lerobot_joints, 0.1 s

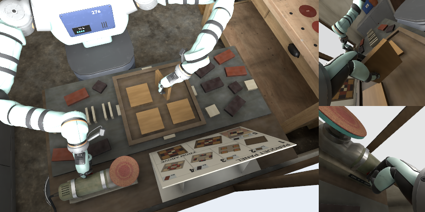R joints 73 44 -63 93 65 -98 111, 617 -144 77, 11 -1 -99, 95 -28 11, 0, tips 18 37 68, 15 39 104, 5 37 63. L joints 68 89 -67 121 135 -54 -31, 403 217 109, -2 -5 -100, -17 98 -5, 9, tips 14 -26 105, 20 -48 105, 6 -48 106. Torso joints 236. Base. Camera 779 41 861, -38 16 -91, 32 95 3
{"right_j1.pos": 73.3, "right_j2.pos": 44.2, "right_j3.pos": -62.5, "right_j4.pos": 92.9, "right_j5.pos": 64.6, "right_j6.pos": -97.6, "right_j7.pos": 110.9, "right_grip.pos": 0, "right_thumb_x.pos": 18.0, "right_thumb_y.pos": 37.1, "right_thumb_z.pos": 67.6, "right_index_x.pos": 14.7, "right_index_y.pos": 39.4, "right_index_z.pos": 104.4, "right_middle_x.pos": 5.2, "right_middle_y.pos": 36.8, "right_middle_z.pos": 62.6, "left_j1.pos": 68.3, "left_j2.pos": 89.0, "left_j3.pos": -67.0, "left_j4.pos": 120.8, "left_j5.pos": 134.8, "left_j6.pos": -54.1, "left_j7.pos": -31.5, "left_grip.pos": 11, "left_thumb_x.pos": 13.9, "left_thumb_y.pos": -26.5, "left_thumb_z.pos": 105.1, "left_index_x.pos": 20.1, "left_index_y.pos": -48.1, "left_index_z.pos": 105.1, "left_middle_x.pos": 6.4, "left_middle_y.pos": -47.6, "left_middle_z.pos": 106.0, "t1.pos": 235.7, "forward.pos": 0.0, "left.pos": 0.0, "turn_left.pos": 0.0}

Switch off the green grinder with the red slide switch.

{"right_j1.pos": 74.0, "right_j2.pos": 45.9, "right_j3.pos": -61.6, "right_j4.pos": 97.3, "right_j5.pos": 67.7, "right_j6.pos": -101.5, "right_j7.pos": 113.3, "right_grip.pos": 0, "right_thumb_x.pos": 17.9, "right_thumb_y.pos": 37.5, "right_thumb_z.pos": 67.6, "right_index_x.pos": 14.2, "right_index_y.pos": 40.1, "right_index_z.pos": 104.8, "right_middle_x.pos": 5.1, "right_middle_y.pos": 37.2, "right_middle_z.pos": 62.9, "left_j1.pos": 68.3, "left_j2.pos": 89.1, "left_j3.pos": -67.0, "left_j4.pos": 121.0, "left_j5.pos": 134.8, "left_j6.pos": -54.1, "left_j7.pos": -31.4, "left_grip.pos": 0, "left_thumb_x.pos": 16.0, "left_thumb_y.pos": -45.1, "left_thumb_z.pos": 98.7, "left_index_x.pos": 18.4, "left_index_y.pos": -39.1, "left_index_z.pos": 101.2, "left_middle_x.pos": 5.4, "left_middle_y.pos": -38.4, "left_middle_z.pos": 102.6, "t1.pos": 235.7, "forward.pos": 0.1, "left.pos": 0.0, "turn_left.pos": 0.0}
